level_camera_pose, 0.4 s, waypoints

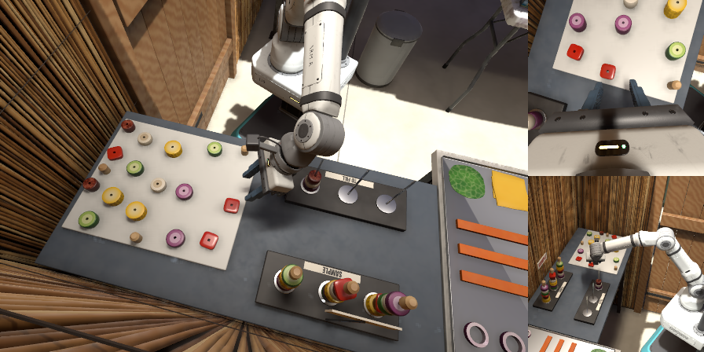R 3 583 266, -53 85 -7, -12 1 99, 49. Camera 665, 6 89 45, 100 -6 0
R501646317447585493488501599049

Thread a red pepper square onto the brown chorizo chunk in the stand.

R492651309447585509517500599049
